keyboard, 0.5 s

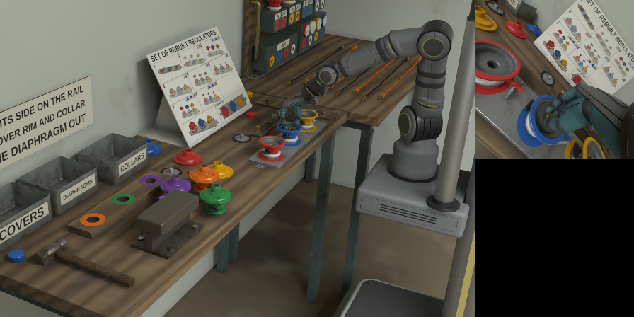R 191 793 1931, 0 100 0, -89 0 46, 5, tips 13 29 104, 20 47 105, 6 46 105. Base. Camera 850, 2 42 91, 100 -4 0

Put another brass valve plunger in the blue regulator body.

> r10 z4 thumb -2 -17 5 index 2 12 4 middle 0 9 3
